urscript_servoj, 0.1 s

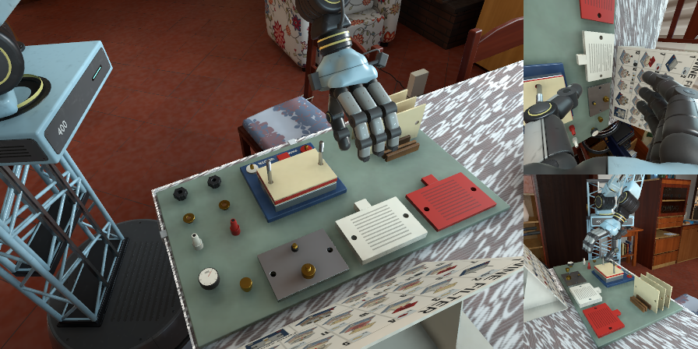R joints -36 44 -39 107 -18 27 90, 761 -72 219, 23 -53 -81, 33 -74 58, 101, tips 0 -63 176, 30 61 179, 0 61 179, -30 62 179. Torso joints 547. Base. Camera 630 -607 709, -9 68 -73, 100 3 -9
servoj([-0.6223, 0.7762, -0.6746, 1.8666, -0.3224, 0.4645, 1.5737])
rq_move(86)
set_thumb([0.000, -0.063, 0.176])
set_index([0.030, 0.061, 0.179])
set_middle([0.000, 0.061, 0.179])
set_ring([-0.030, 0.062, 0.179])
set_torso([0.547])
set_base([0.000, 0.000, 0.0000])

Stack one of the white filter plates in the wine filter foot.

servoj([-0.4565, 0.7639, -0.5738, 1.7901, -0.1608, 0.4931, 1.3420])
rq_move(53)
set_thumb([0.000, -0.075, 0.175])
set_index([0.030, 0.073, 0.178])
set_middle([0.000, 0.072, 0.178])
set_ring([-0.030, 0.073, 0.178])
set_base([0.000, 0.000, 0.0001])
